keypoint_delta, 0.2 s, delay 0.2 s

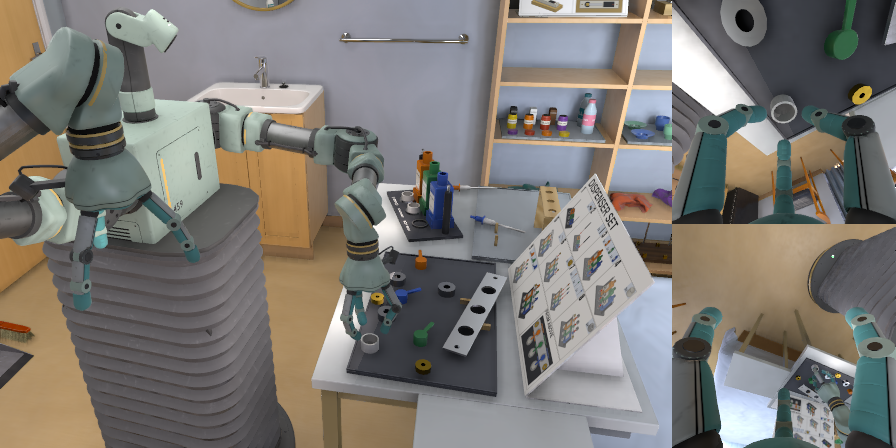R -275 362 591, 0 100 0, 29 0 96, 142, tips 0 -82 147, 71 41 147, -71 41 147. L 46 677 846, 5 98 -17, 97 -9 -22, 47, tips 0 32 147, 27 -15 146, -27 -16 147. Base. Camera 1537, -1 47 88, 100 2 0

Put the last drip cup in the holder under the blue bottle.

R500500500t500500500 L504528498489501503510498497t500493500i496502500m505503500 B500500500
